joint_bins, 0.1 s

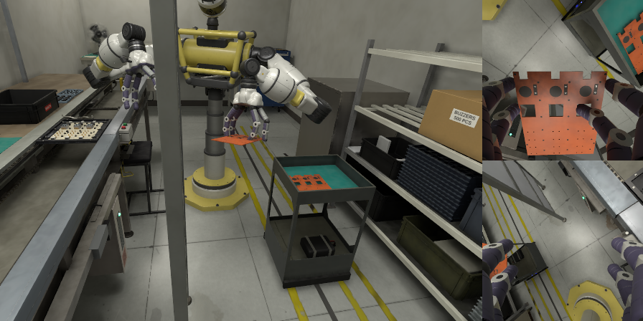R joints 69 32 -49 117 -109 99 -9, 689 -116 925, 35 34 -87, -9 -92 -39, 194, tips 29 -110 235, 29 109 235, -29 109 235, -29 -109 234. L joints 48 48 -39 129 63 -116 -50, 587 378 773, 23 6 -97, 30 94 13, 172, tips 29 94 234, 29 -103 234, -29 -102 235, -29 41 237. Torso joints 478. Camera 1899 676 1287, -87 -21 -44, -26 96 5

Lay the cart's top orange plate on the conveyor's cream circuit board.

133 127 121 126 127 129 143 245 128 128 128 128 128 128 128 128 128 128 128 128 137 122 117 126 127 129 125 198 128 128 128 128 128 128 128 128 128 128 128 128 129
